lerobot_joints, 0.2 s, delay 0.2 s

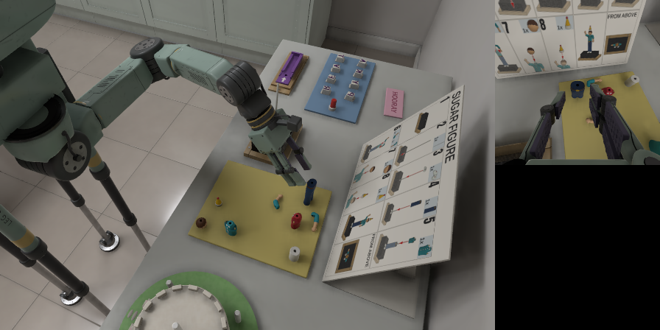R joints -93 87 71 120 96 70 -20, 715 209 107, 64 -9 -77, -15 -99 0, 42. Torso joints 611. Base. Camera 806 -278 758, -25 56 -79, 92 39 -2
{"j1.pos": -92.9, "j2.pos": 87.0, "j3.pos": 71.3, "j4.pos": 120.3, "j5.pos": 96.2, "j6.pos": 69.9, "j7.pos": -19.9, "grip.pos": 35, "t1.pos": 611.0, "forward.pos": 0.0, "left.pos": 0.0, "turn_left.pos": 0.0}

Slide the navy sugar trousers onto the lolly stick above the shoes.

{"j1.pos": -92.4, "j2.pos": 86.9, "j3.pos": 71.9, "j4.pos": 119.9, "j5.pos": 96.7, "j6.pos": 69.7, "j7.pos": -19.8, "grip.pos": 35, "t1.pos": 610.9, "forward.pos": 0.0, "left.pos": 0.0, "turn_left.pos": 0.0}
